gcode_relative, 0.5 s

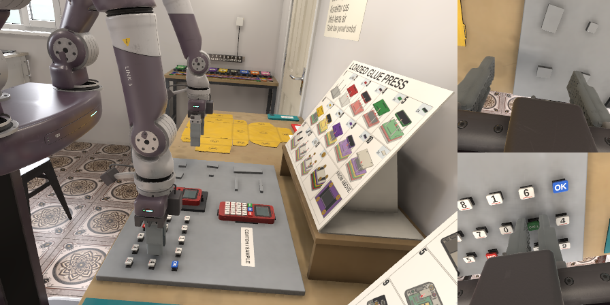R 378 -209 875, 0 0 -100, 0 -100 0, 15. L 403 217 943, 1 0 -100, 0 -100 0, 94. Base. Camera 502 -679 1274, 0 92 -39, 100 3 7

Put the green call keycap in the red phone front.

T1 G91 G1 X2.1 Y64.1 Z32.0 A0.0 B0.1 C0.0 S12.3
T2 G91 G1 X-0.1 Y-0.3 Z0.1
